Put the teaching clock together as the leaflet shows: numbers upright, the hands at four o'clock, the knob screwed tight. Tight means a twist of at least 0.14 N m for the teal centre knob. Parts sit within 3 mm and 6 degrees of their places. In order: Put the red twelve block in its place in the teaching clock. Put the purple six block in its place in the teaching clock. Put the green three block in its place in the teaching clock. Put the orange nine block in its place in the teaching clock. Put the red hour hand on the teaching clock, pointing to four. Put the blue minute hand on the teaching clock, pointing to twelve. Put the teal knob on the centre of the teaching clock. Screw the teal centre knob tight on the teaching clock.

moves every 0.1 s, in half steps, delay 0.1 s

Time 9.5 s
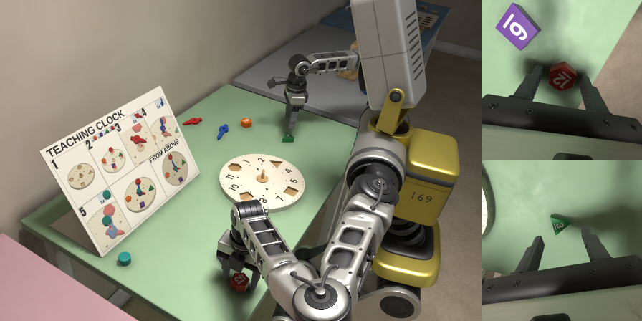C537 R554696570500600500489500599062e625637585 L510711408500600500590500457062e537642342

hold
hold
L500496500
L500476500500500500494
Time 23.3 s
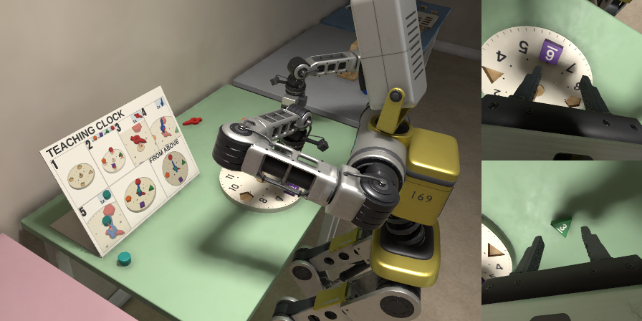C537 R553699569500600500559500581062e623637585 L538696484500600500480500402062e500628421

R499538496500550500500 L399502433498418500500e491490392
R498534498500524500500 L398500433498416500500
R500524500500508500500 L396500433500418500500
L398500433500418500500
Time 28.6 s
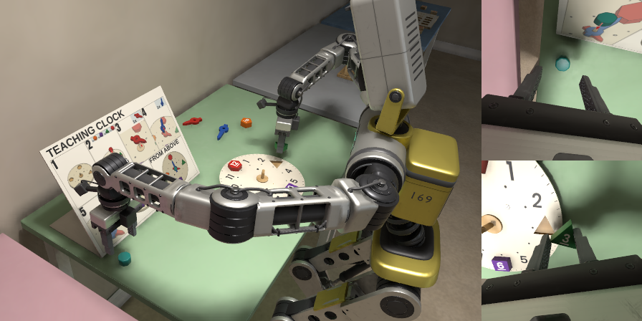C537 R542701530500600500511499599038e589628582 L439696420500600500553500585062e501634385

R490526465498476502500
R496524485500490502500e481502494
R499514496
hold
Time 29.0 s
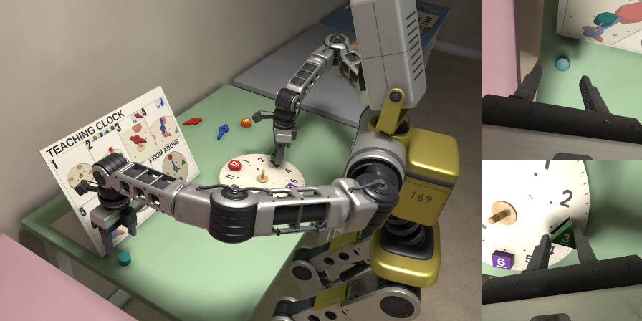C537 R541705525500600500500500600038e583629580 L439696420500600500553500585062e501634385

R500502500
hold
hold
R500504500
R500508500
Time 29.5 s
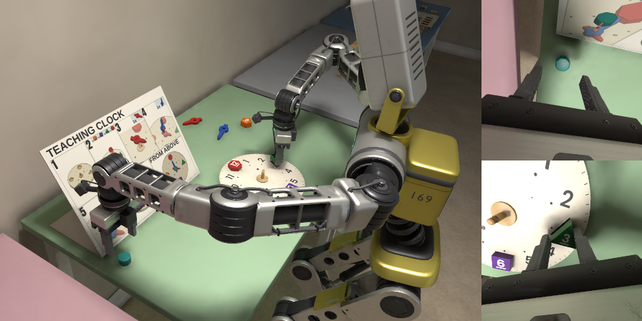C537 R541706525500600500500500600038e583629580 L439696420500600500553500585062e501634385

R500510498
R500510500
R500512500
R500512500
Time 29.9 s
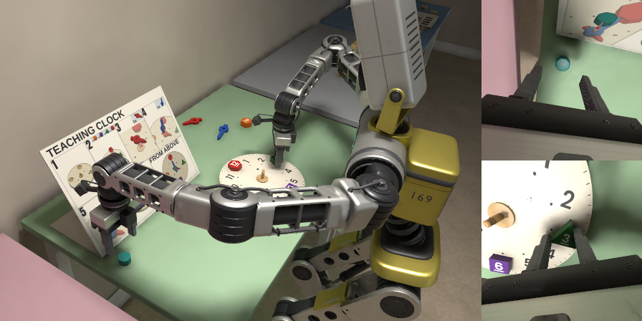C537 R541708525500600500500500600038e582630580 L439696420500600500553500585062e501634385

R500508500
hold
hold
R500502500500500500524
hold
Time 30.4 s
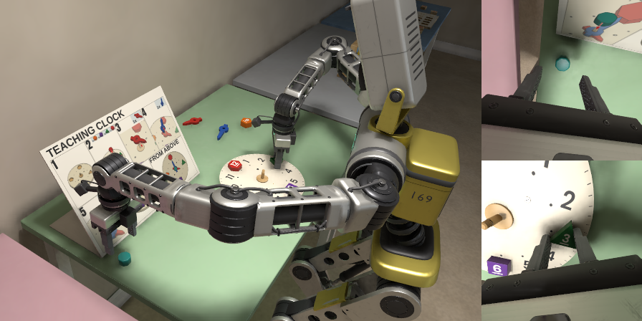C537 R541709525500600500500500600040e582631580 L439696420500600500553500585062e501634385

hold
hold
R500492502
R500474504
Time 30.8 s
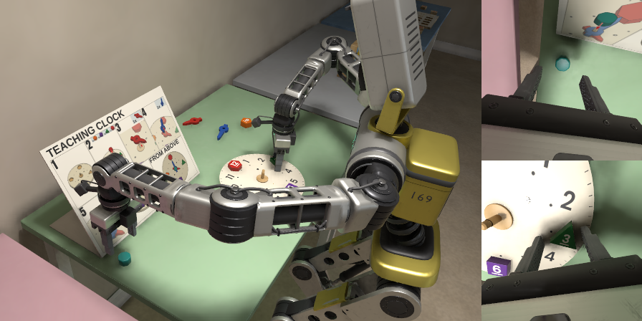C537 R541709525500600500500500600062e582631580 L439696420500600500553500585062e501634385

R494460519500506500500
R483454542500514500500
R473464571500522500500
R464482594500528500500
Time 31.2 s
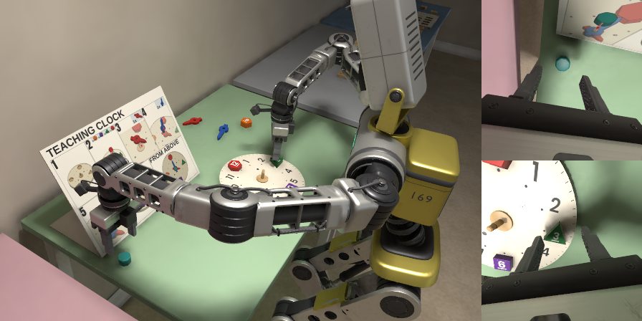C537 R537700534500600500510500600062e589628582 L439696420500600500553500585062e501634385

R460496610500534500500e535506510
R460502614500534498500e523504507
R458500614500534500500e512504503
R458500614502534500500
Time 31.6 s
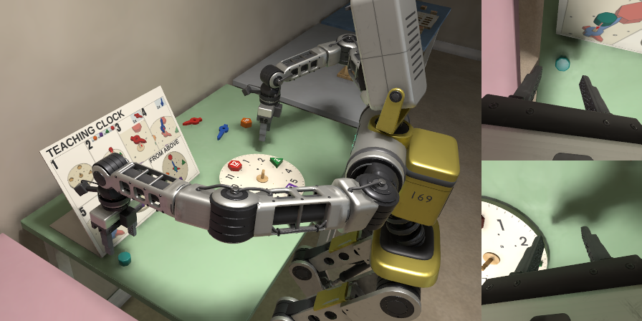C537 R530700555500600499531501595062e594630583 L439696420500600500553500585062e501634385

R458500614502534500500
R458502612502534500500
R461510602502532500500
R467524585502526500500
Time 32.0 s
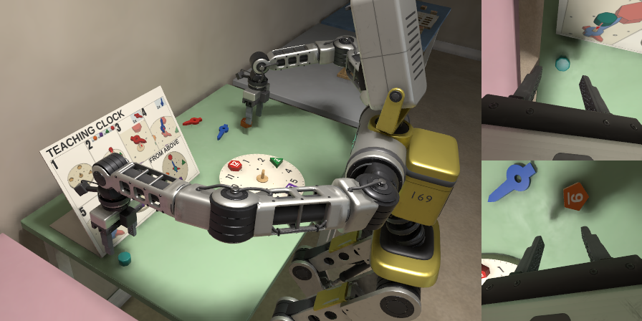C537 R521700580500600500555500584062e592631583 L439696420500600500553500585062e501634385

R477532558502518500500
R489534527
R495524507502502502500
R498512502
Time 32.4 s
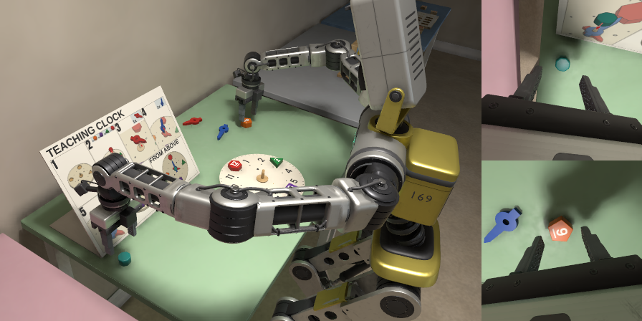C537 R517706591500600500564500577062e587635582 L439696420500600500553500585062e501634385

R498504500500500500500
R500500498
hold
R500504500
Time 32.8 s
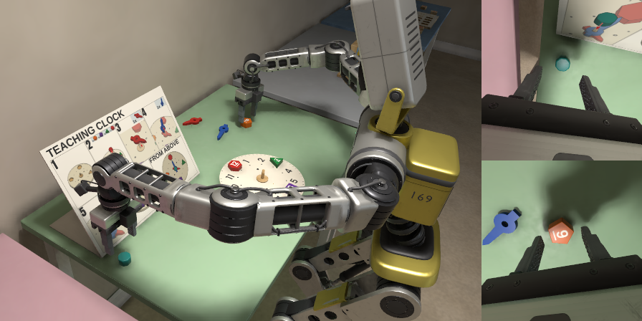C537 R517707591500600500564500577062e586635582 L439696420500600500553500585062e501634385

R498514500500502500500
R498520500
R500520500
R502514500
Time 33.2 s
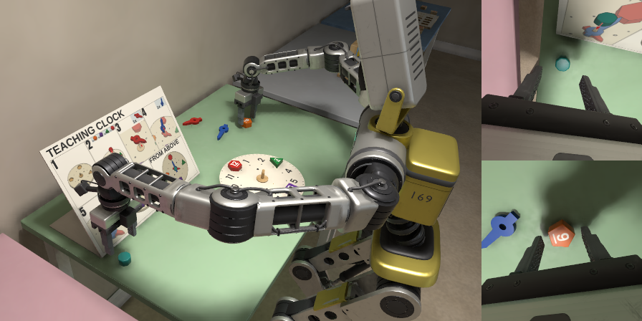C537 R517710591500600500565500576062e586636582 L439696420500600500553500585062e501634385

hold
hold
R500500500500500500474
hold
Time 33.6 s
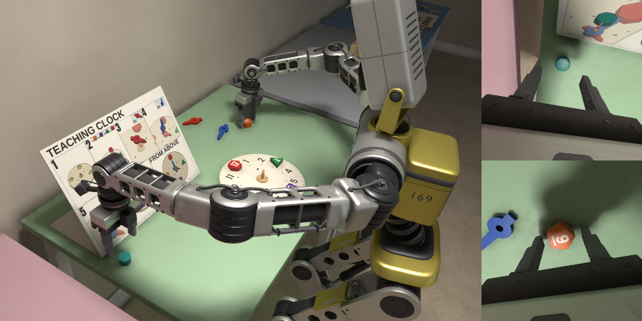C537 R517711591500600500565500576053e586637582 L439696420500600500553500585062e501634385

hold
hold
R500498500
R500484500500500500494
R500466500
